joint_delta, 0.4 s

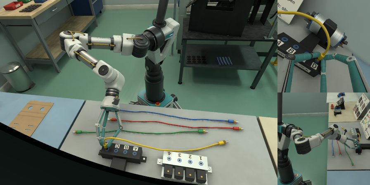R joints 81 128 -66 131 -137 57 -17, 421 -693 78, 57 -69 -45, -74 -67 8, 7, tips 0 -17 199, 1 4 195, -7 3 197. Torso joints 164. Base. Camera 814 -771 712, -58 42 -70, 65 76 -8

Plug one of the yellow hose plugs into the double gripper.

R494495497493504499496529t500538483i484472486m519476487 B500500500
